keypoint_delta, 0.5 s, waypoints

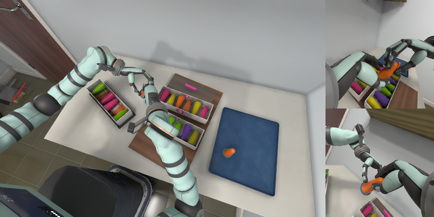R -85 470 283, -32 80 51, 5 -52 85, 16, tips 13 26 104, 18 52 105, 3 56 105. L -92 490 308, 39 55 -74, -89 2 -46, 38, tips 12 -14 104, 18 -65 105, 4 -64 105. Base. Camera 760, -4 91 42, 100 5 0

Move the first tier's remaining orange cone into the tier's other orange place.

R500500500501492512499507487t500506499i499496498m500497499 L500501498513499506489500494t500493500i500508500m500508500 B501499499
